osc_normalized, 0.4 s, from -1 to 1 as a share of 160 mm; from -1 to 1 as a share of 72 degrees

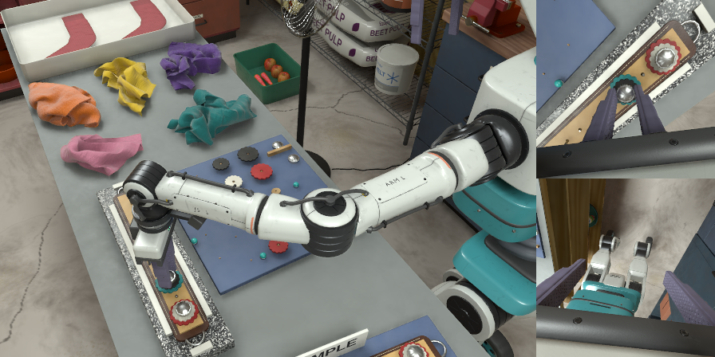R 425 -85 280, -29 12 -95, -2 -99 -12, 128. L 296 747 66, 0 0 -100, -77 64 0, 29. Base. Camera -301 910 923, 59 -40 -71, -56 -83 0

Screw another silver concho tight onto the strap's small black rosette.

[0.000, 0.000, 0.000, 0.000, 0.000, 0.000, -1.00, -0.002, 0.000, 0.003, -0.001, 0.000, 0.163, 0.31, 0.000, 0.000, 0.000]
